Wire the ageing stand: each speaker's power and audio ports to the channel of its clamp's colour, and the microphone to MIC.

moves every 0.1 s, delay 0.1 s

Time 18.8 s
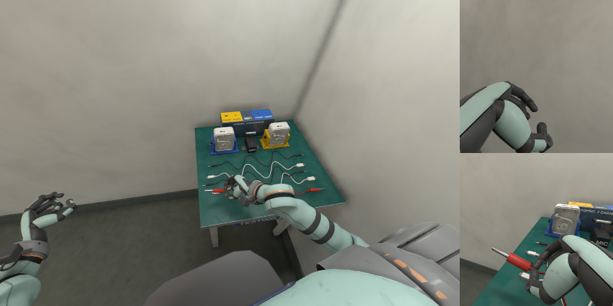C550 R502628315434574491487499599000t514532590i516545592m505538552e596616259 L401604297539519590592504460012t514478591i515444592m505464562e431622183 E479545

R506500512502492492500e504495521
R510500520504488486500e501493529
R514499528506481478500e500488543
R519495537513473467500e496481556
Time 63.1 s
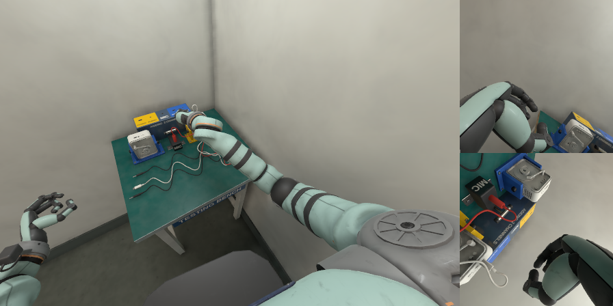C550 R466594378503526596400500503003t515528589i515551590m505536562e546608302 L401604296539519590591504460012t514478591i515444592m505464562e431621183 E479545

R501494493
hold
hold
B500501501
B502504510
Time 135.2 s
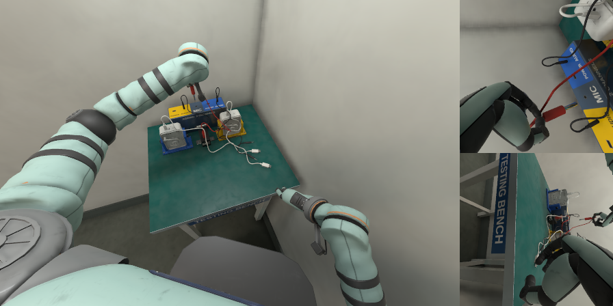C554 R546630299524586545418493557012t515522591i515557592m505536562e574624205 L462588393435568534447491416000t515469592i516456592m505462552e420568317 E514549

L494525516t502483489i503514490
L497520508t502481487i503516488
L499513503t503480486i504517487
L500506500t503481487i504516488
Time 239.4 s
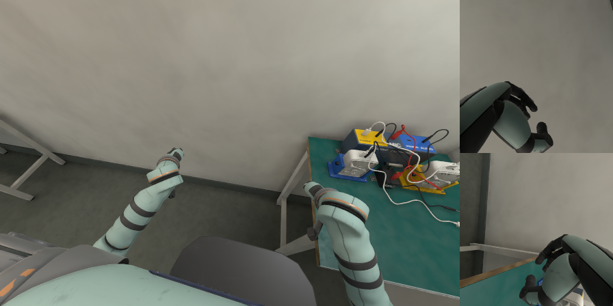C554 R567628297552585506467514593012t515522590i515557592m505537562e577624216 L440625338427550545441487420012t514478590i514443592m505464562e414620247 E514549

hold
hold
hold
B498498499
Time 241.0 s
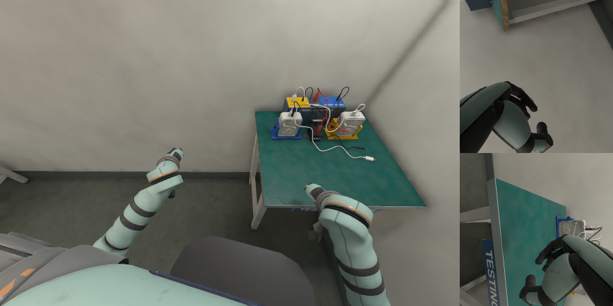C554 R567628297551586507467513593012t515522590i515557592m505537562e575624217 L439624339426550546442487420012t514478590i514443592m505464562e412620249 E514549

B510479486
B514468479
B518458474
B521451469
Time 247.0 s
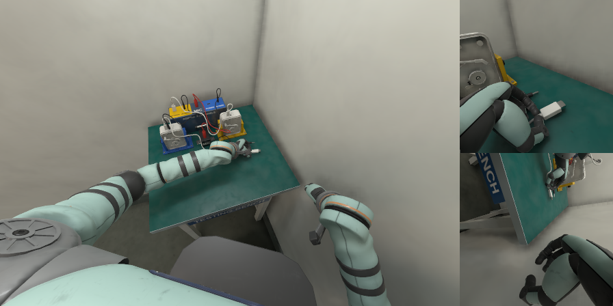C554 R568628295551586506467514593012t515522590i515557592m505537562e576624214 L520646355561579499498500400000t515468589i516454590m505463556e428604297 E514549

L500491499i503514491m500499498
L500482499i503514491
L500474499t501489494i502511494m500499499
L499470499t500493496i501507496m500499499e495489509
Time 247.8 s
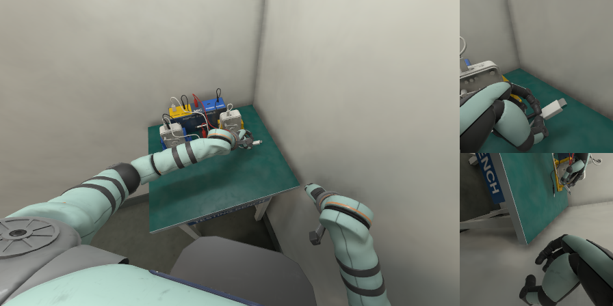C554 R568628295552586506467514593012t515522590i515557592m505537562e577624214 L520629354561579499499500400000t514468590i521456592m505462552e425599301 E514549

hold
L500498499
hold
L500500499
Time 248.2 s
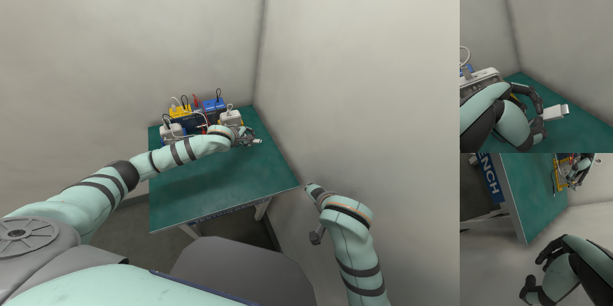C554 R568628295552586506467514593012t515522590i515557592m505537562e576624214 L520627355561579499498500400000t514468590i522456592m505462552e425598301 E514549

L500507499502500500500
L500515499504500500500
L500523499505500500500
L500527499507500500500
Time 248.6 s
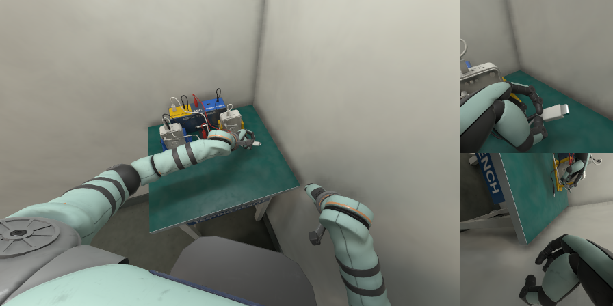C554 R568628295551586506467514593012t515522590i515557592m505537562e576624214 L520633355561579502498504400000t514468590i522456592m505462552e425600300 E514549

L500525498506500499500
L500521498505500500500
L500513499503500500500e503505495
L499507499502500500500t501494497i495504497e501502498
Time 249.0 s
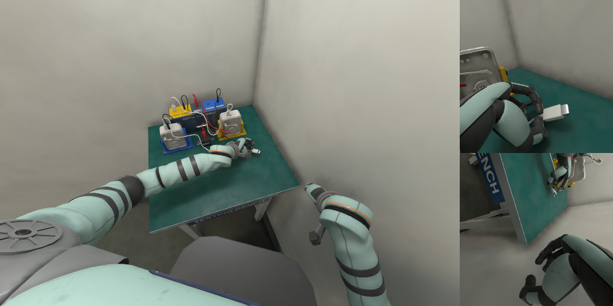C554 R568628295551586506467514593012t515522590i515557592m505537562e576624214 L520644355561579508498512401000t514468590i522456592m505462552e427606294 E514549

L499503500t500498499i497502499e501502499
Lt500501500i501500500e501501500
Lt500502500i504500500
Lt500503500i503499499
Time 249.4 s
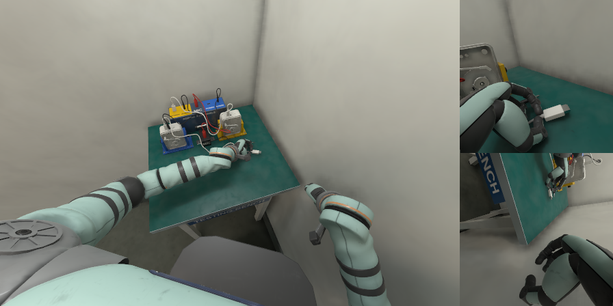C554 R568628295551586506467514593012t515522590i515557592m505537562e576624214 L520645355561578509498513401000t514468590i520455592m505462552e427607293 E514549

Lt500504501i503497500
Lt500507501i501494500m500501503
Lt500508501i496493500m500501505
Lt500508501i494495500
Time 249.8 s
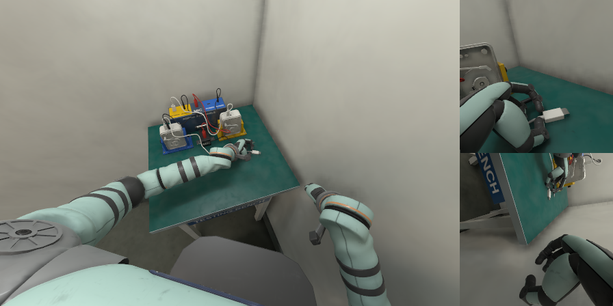C554 R568628295551586506467514593012t515522590i515557592m505537562e576624214 L520645355561578509498513401002t514471590i523451592m505462554e427607293 E514549

Lt500506501i494498500m500500505
Lt500505501i496499500m500500505
hold
Li498500500m500501503
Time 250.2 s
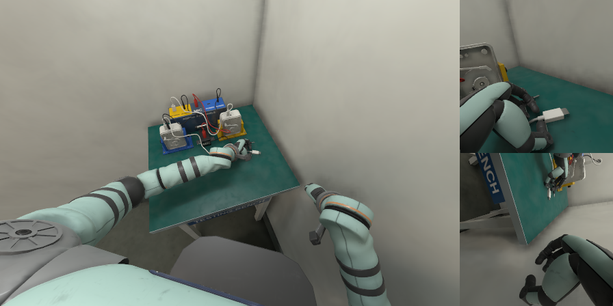C554 R568628295551586506467514593012t515522590i515557592m505537562e576624214 L520645355561578509498513401009t515477590i516447592m505463561e427607293 E514549

Lt499502502
hold
L501499499t499501501
L502500499501507500500t499501501
L502501499501514499500t499500501
L501502500500517499500
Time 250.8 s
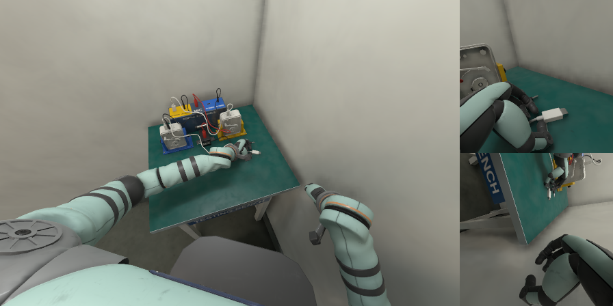C554 R568628295552586506467514593012t515522590i515557592m505537562e576624214 L521645355562578507494513401008t515477590i515447592m505464562e427605295 E514549

L500503500500516500500t498501501
L500503501500509500500
L499503501500503500500
Lt497496501i501505500
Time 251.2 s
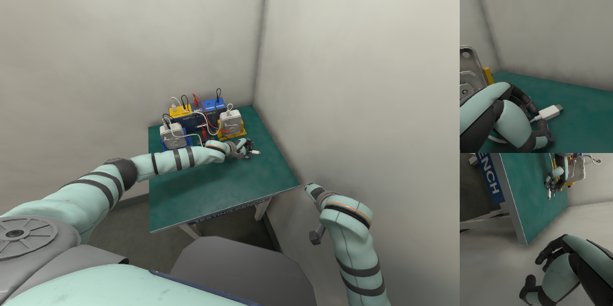C554 R568628296552586506467514593012t515522590i515557592m505537562e577624215 L521645355563578494474513404008t517476590i515447592m505464562e424597303 E514549

hold
Li500505500
Lt497499500i500503500
Lt497497498i501504497m500500499
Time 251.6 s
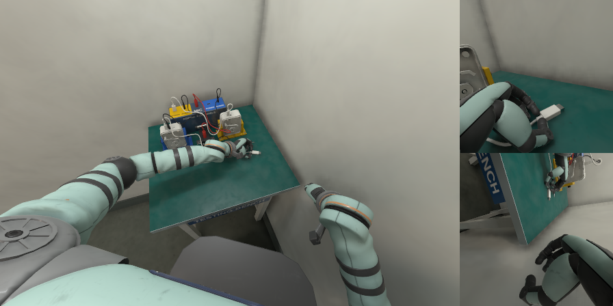C554 R568628296552586506467514593012t515522590i515557592m505537562e577624215 L521645355563578493473513405004t518474591i515451592m505464562e424596303 E514549

Lt498492496i502509494m500500497
L500502500t498488494i502511492
Li502509495m500500497
Lt498490496i500508496m500500497
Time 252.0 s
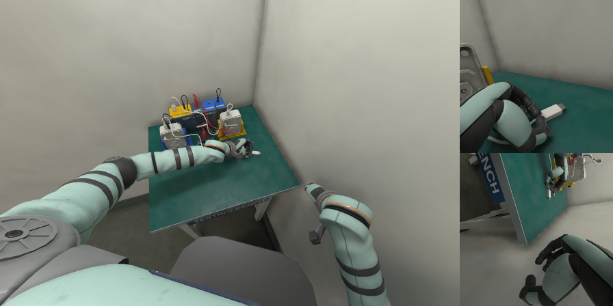C554 R568628296551586506467514593012t515522590i515557592m505537562e576624215 L521646355562578493473513404000t518471588i517456589m505464560e424596303 E514549

Lt499490496
Li501509496m500500497
Lt499489495
Li501510495m500500497
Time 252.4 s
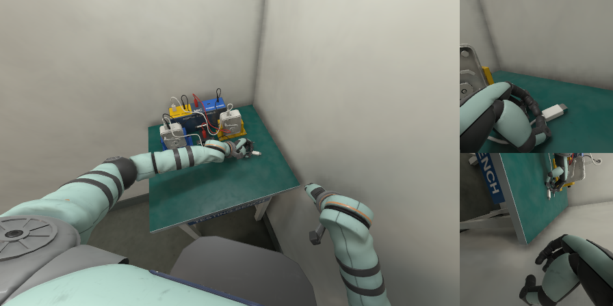C554 R568628296551586506467514593012t515522590i515557592m505537562e576624215 L521645355563578493473513405000t517470589i517456590m505464556e424596303 E514549

hold
hold
Lm500499499
L500499500t500486493i503511492
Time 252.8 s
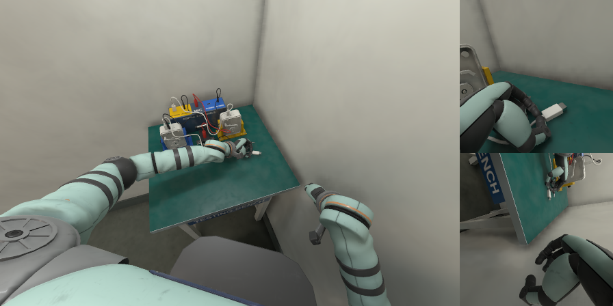C554 R568628296552586506467514593012t515522590i515557592m505537562e576624215 L521645355563578493473513405000t517470590i516457591m505464554e424596303 E514549

L500494500i503512492m500499499
L500485500t500485492i503513491
L500475499t500489494i502510494e494486508
L500466498t499493497i501507497
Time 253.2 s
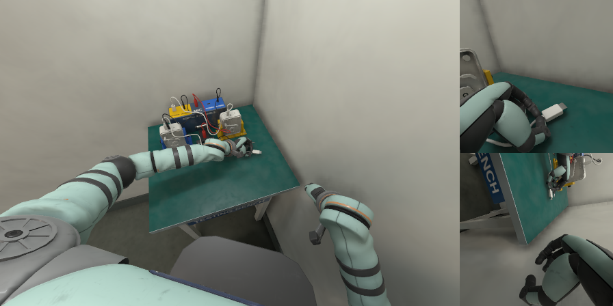C554 R568628295551586506467514593012t515522590i515557592m505537562e576624214 L521643354562578493473513405000t517470590i516456591m505463553e423595303 E514549

L500459498
L500457498
L500456499
L501459500t500491495i502508495
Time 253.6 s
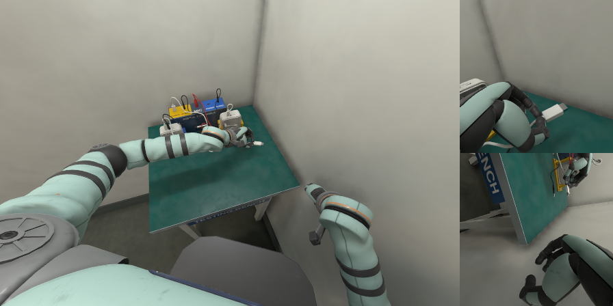C554 R568628295552586506467514593012t515522590i515557592m505537562e577624214 L521624354562578494474513404000t516470591i516457592m505463553e418585309 E514549

L501464499t500492496i502507496
L500469499e497480509
L500474499
L500482499
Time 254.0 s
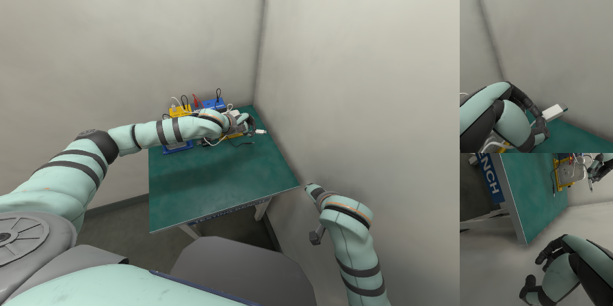C554 R568628295552586506467514593012t515522590i515557592m505537562e576624214 L521611354562578494474513405000t516470591i516457592m505463553e417578312 E514549

L500491499
hold
L500499499
hold
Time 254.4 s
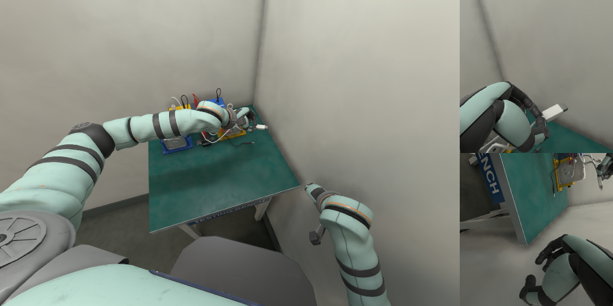C554 R568628295552586506467514593012t515522590i515557592m505537562e576624214 L521606354562578493473513405000t516470591i516457592m505463553e416575313 E514549

hold
L496495501503502503500i502507495
L491492503506503506500t500491495
L486489504509505509500i502508495
L484487505511506511500
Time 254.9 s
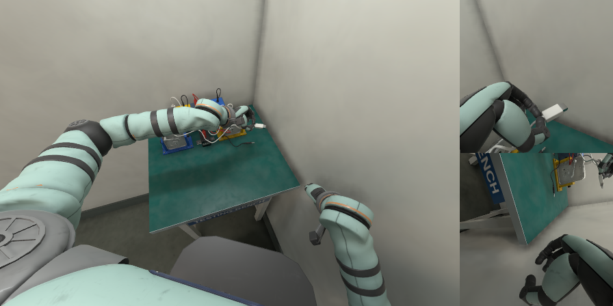C554 R567628295551586506467514593012t515522590i515557592m505537562e576624214 L519605355559581496470516406000t516470591i516457592m505463553e415572313 E514549

L483486506511506512500
L483486505511506513500
L483486505512506513500
L483486505512506512500
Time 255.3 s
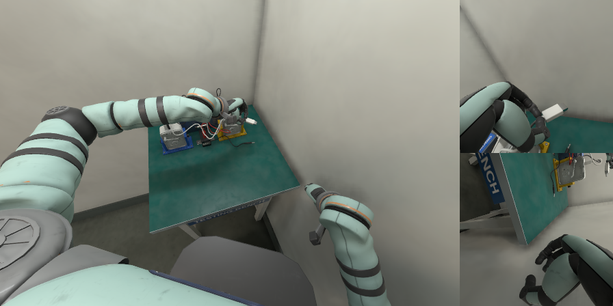C554 R568628295552586506467514593012t515522590i515557592m505537562e577624214 L511600358543590506458525413000t516470591i516457592m505463553e411563314 E514549

L483486506512506512500
L483487506512507512500
L484488506511507513500
L484489507511506513500
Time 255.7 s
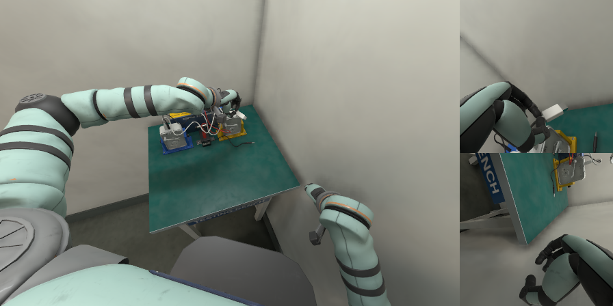C554 R568628295552586506467514593012t515522590i515557592m505537562e577624214 L503594362527594520444532423000t516470591i516457592m505463553e407555313 E514549

L484489508512506512500
L485490509512506512500
L485492510511506512500
L485493511512506512500e497489498
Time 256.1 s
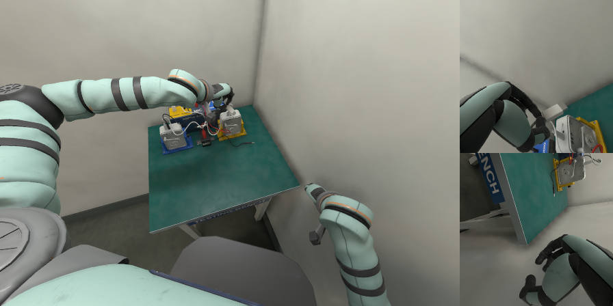C554 R568628295552586506467514593012t515522590i515557592m505537562e577624214 L495590366511593535431532435000t516470591i516457592m505463553e404549312 E514549

L485495513512506512500
L486496514512506512500
L487497516512506512500
L487500518512506513500
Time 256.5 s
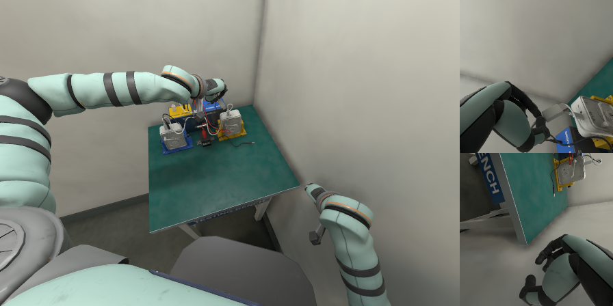C554 R568628295552586506467514593012t515522590i515557592m505537562e577624214 L488588373498586551420529448000t516470591i516457592m505463553e402545311 E514549

L488503520512506513500
L489504522512506512500
L490507524512506512500t500490494i502509494
L491509526512506512500t500488493i502510492
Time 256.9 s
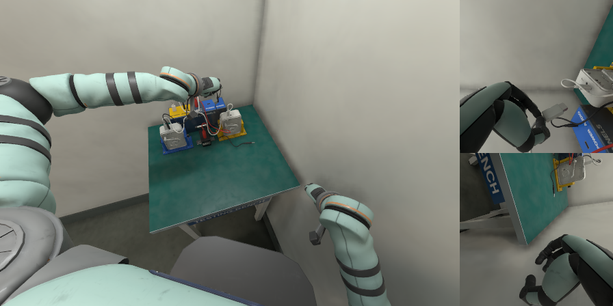C554 R568628295552586506467514593012t515522590i515557592m505537562e577624214 L482590383488574566410521461000t516470591i516457592m505463553e403546311 E514549

L491510526512506512500t501486492i503512491
L491510526511506512500t501484491i503514490
L491512525510505511500t501482489i503515488
L492514522510505509500t502481488i504517487
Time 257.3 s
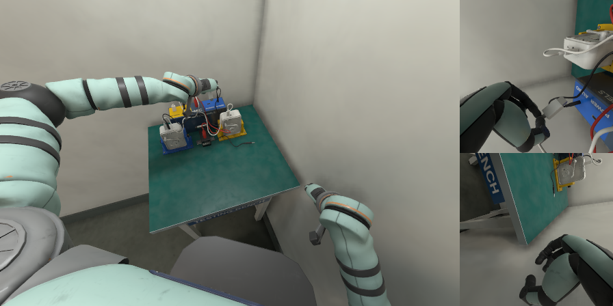C554 R568628295552585506467514593012t515522590i515557592m505537562e577624214 L477595397482557580404508474000t515470591i516457592m505463553e407551314 E514549

L495514516507504506500i504517486
L497512510504502504500
L499506504t502482489i504516488
Lt501487492i503512491m500499499
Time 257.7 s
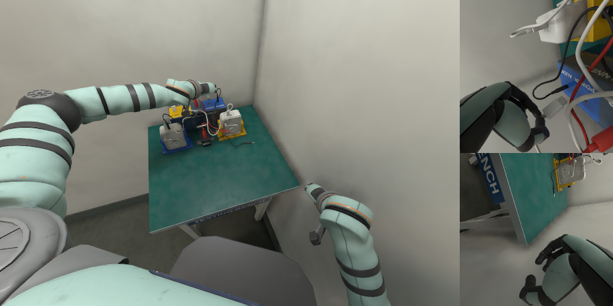C554 R568628295552585506467514593012t515522590i515557592m505537562e577624214 L475600404482548586402502479000t515469591i516457592m505463553e409555314 E514549

L500498498t500490495i502509494
hold
hold
Lm500500501
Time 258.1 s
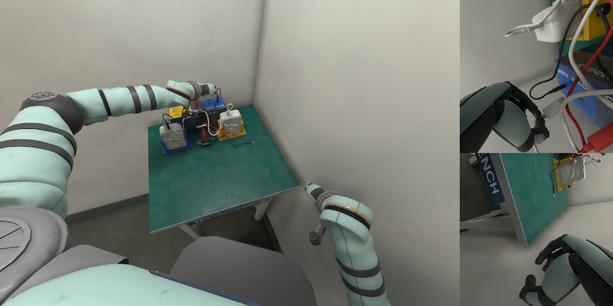C554 R568628295552586506467514593012t515522590i515557592m505537562e577624214 L475601404482548586402501479000t515469591i516457592m505462552e409556314 E514549

hold
L501497499
hold
L500498499
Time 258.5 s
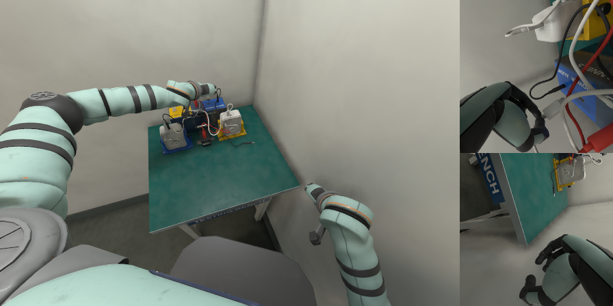C554 R568628295552585506467514593012t515522590i515557592m505537562e577624214 L475601404482548586402501479000t515469591i516457592m505462553e409556314 E514549

hold
L500498499
L500500499502499501500
L500503499505498502500
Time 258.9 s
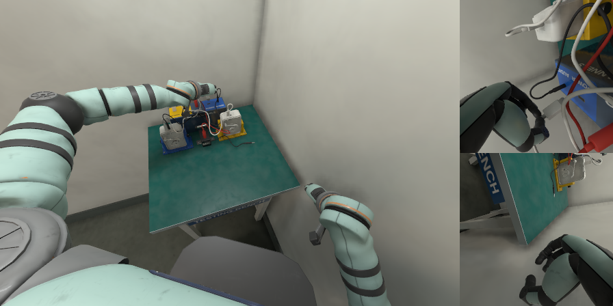C554 R568628295552586506467514593012t515522590i515557592m505537562e577624214 L475601405482548586402501479000t515469591i516457592m505462553e410556314 E514549

L500506499507497502500
L500508500509495503500
L500508500509494504500t501489494i502510493
L499506499507496503500t501490495i502509494
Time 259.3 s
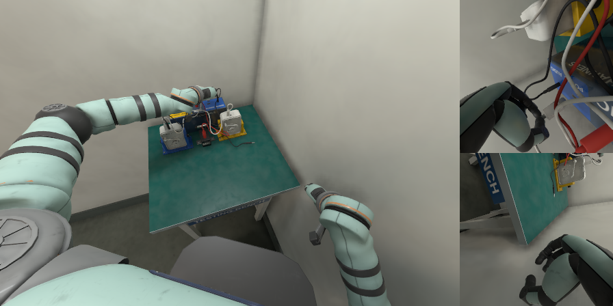C554 R568628295552586506467514593012t515522590i515557592m505537562e577624214 L474604405476538589404500474000t515469591i516457592m505462553e410564313 E514549

L499503499505498501500
hold
hold
hold
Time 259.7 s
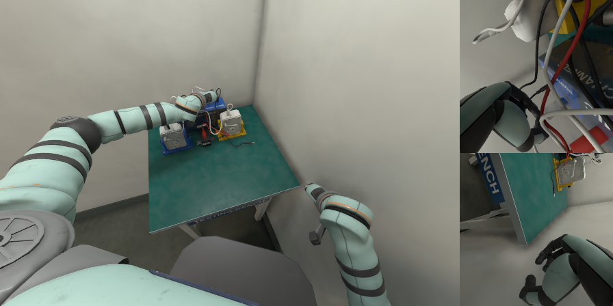C554 R568628295552586506467514593012t515522590i515557592m505537562e577624214 L474606405471531591405500470000t515469591i516457592m505462553e411570312 E514549

L501499498
L502500498
L502500499
L501501499
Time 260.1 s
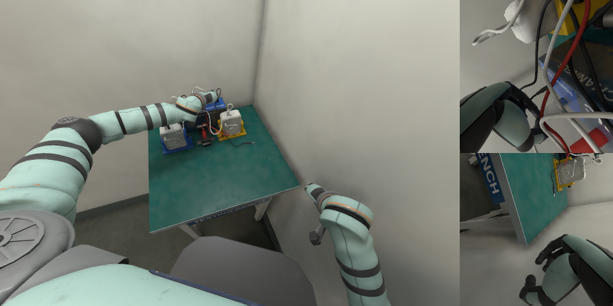C554 R568628295552586506467514593012t515522590i515557592m505537562e576624214 L474606405471531591405500470000t515469591i516457592m505462553e412570312 E514549

L500501498
L500501498
L500501498
L501501499
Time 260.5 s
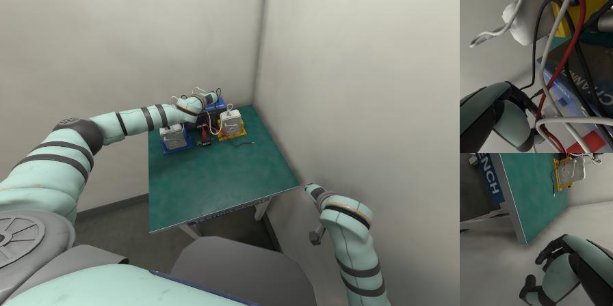C554 R568628295552586506467514593012t515522590i515557592m505537562e577624214 L474607405471531591405500470000t515469591i516457592m505462553e412571312 E514549

L501501499t501488493i502511492
Lt502486492i503513491
Lt503485491i503514490
Lt503483489i503516488
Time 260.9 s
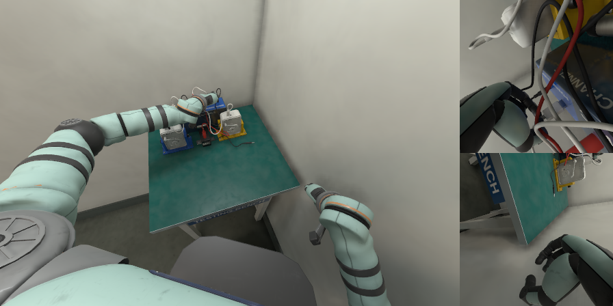C554 R568628295552586506467514593012t515522590i515557592m505537562e576624214 L474608405471531591405500470000t514469591i516456592m505462553e412571312 E514549

Lt504481488i504517486
Lt504481487i504518485
L499500500
L498501501
L498504500e502499501
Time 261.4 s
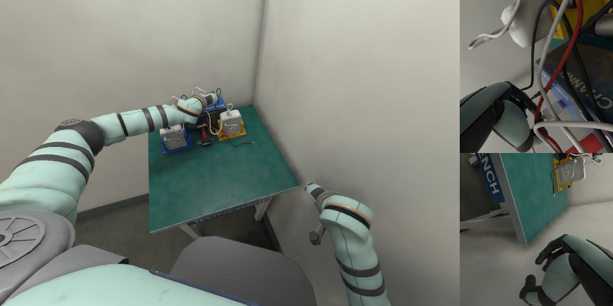C554 R568628295552586506467514593012t515522590i515557592m505537562e576624214 L474608405471531591405500470000t514469591i516456592m505462553e412571312 E514549

L499507500e503501501
L499507500e503504500
L499508500e502506499
L499508500
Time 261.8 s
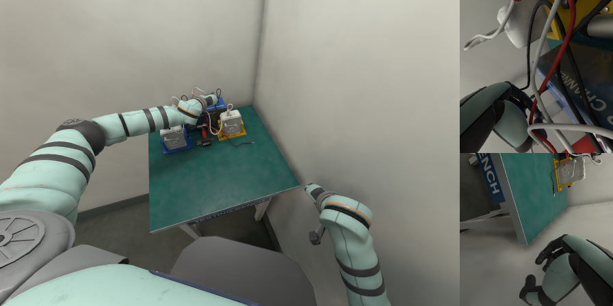C554 R568628296551586506467513593012t515522590i515557592m505537562e577624215 L474610406471531591405500470000t512469591i516456593m505462553e413572313 E514549

L498508500
hold
hold
L499503501
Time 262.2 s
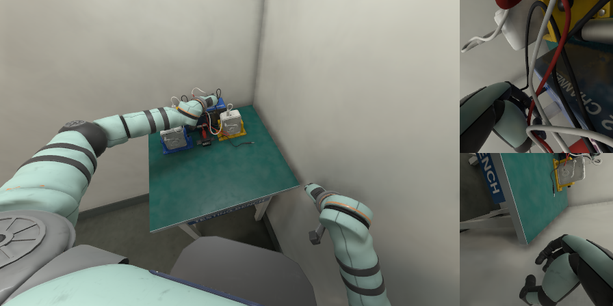C554 R568628296551586506467513593012t515522590i515557592m505537562e576624215 L474610406471531591405500470000t511468590i516456593m505462553e413573313 E514549

L499500501499500501500
L499497501
L499495501
hold
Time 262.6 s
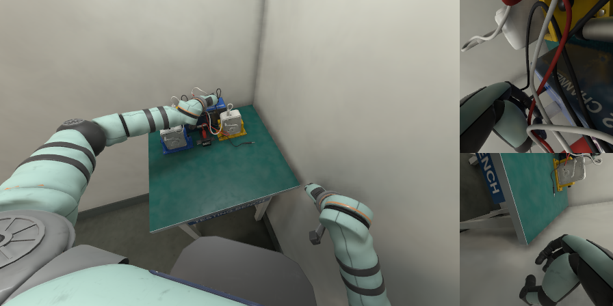C554 R568628296552586506467514593012t515522590i515557592m505537562e577624215 L474610405471531591405499470000t512468590i516456593m505462553e413572313 E514549

L499496500
hold
hold
L500498499
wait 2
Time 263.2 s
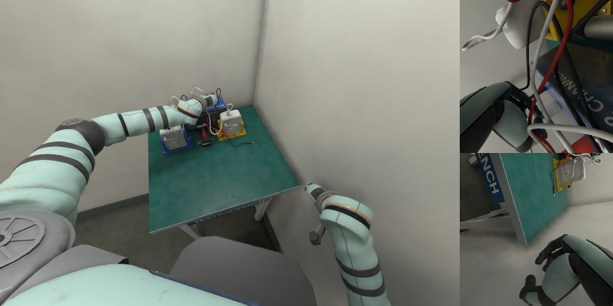C554 R568628295552586506467514593012t515522590i515557592m505537562e576624214 L474610405471531591405499470000t513468590i516456593m505462553e412572312 E514549

hold
L500498499
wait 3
Lt504482489i504518485
Lt504488493i503511490m500501502
Lt502499498i500499496m500502506
Lt502506500i499491498m500501508
Lt502507501i499490499
Lt501507501m500500504
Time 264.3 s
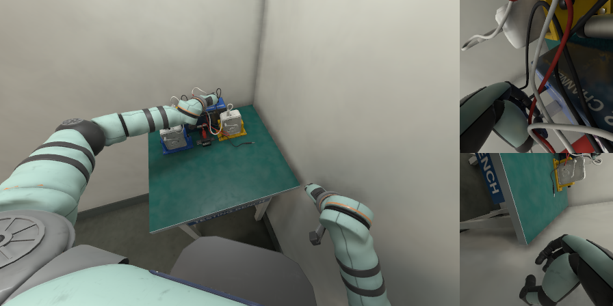C554 R568628295552586506467514593012t515522590i515557592m505537562e577624214 L474610405471531591405499470001t514471590i515451591m505463559e413571312 E514549

Lt500503501i499497501m500500502
Lt500501500
L501497497
L502493492
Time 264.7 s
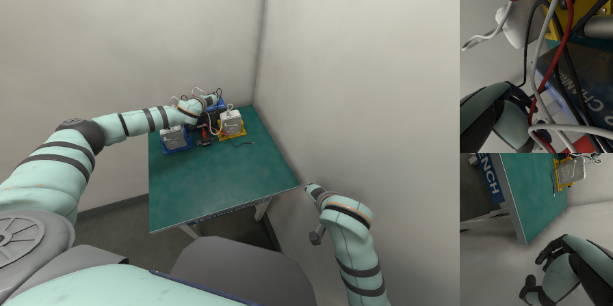C554 R568628295552586506467514593012t515522590i515557592m505537562e577624214 L474610405471531591405499470008t515475591i515446592m505463562e413571312 E514549

L503487486i500501500
L506483479499499499500t500496498i501505498m500500499
L508479474499499498500t500499500i500501500m500500501
L511475467499499497500t501494498i501505497m500500499
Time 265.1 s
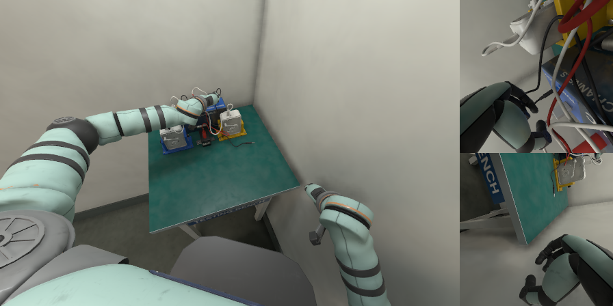C554 R568628295552585506467514593012t515522590i515557592m505537562e577624214 L476605400471532590405500469007t515474590i515447591m505463562e409569311 E514549

L513472463498498496500t500500501i500499501m500500501
L515472461497497495500t500498499i500504499m500500499
L517475461496497493500t500502501i500498501m500500501e499496501
L517481466494495489500i500498501e504501502
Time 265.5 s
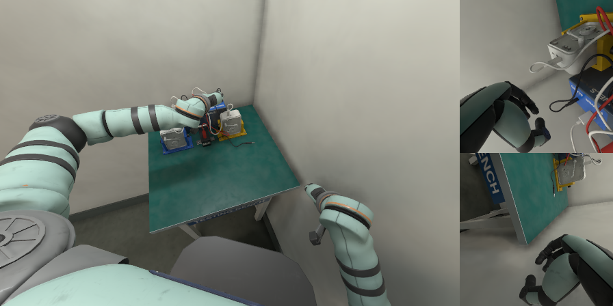C554 R568628295552585506467514593012t515522590i515557592m505537562e577624214 L481594384470537588406504467003t515472590i515449591m505463562e405566310 E514549

L517487471492494486500
L516494477492494486500
L514499483492493486500
L512502487491493486500
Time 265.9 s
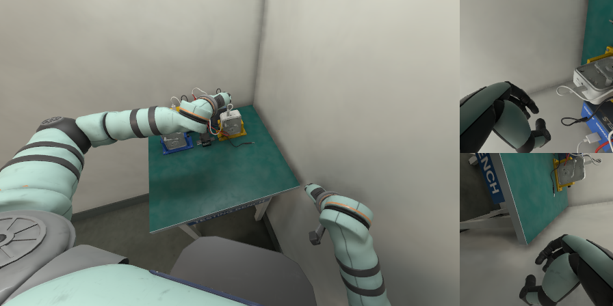C554 R568628295552586506467514593012t515522590i515557592m505537562e577624214 L488590371472551581411518458005t515473590i515448592m505463563e408569311 E514549

L512503489492494486500
L511504490492494486500
L510504490492493486500
L510504490492493486500e510513499
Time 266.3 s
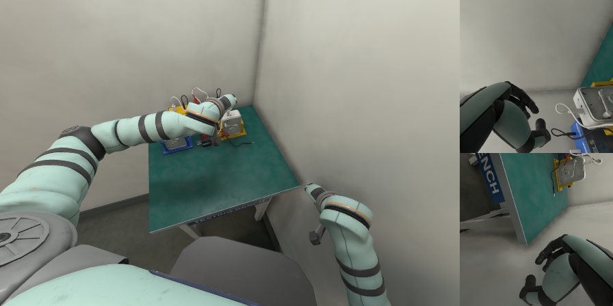C554 R568628295552586506467514593012t515522590i515557592m505537562e577624214 L494592366477567571421530446005t515473590i515448592m505463563e413576310 E514549

L510504490492494486500
L510504491492494486500
L510504491492493486500
L509504490492493486500
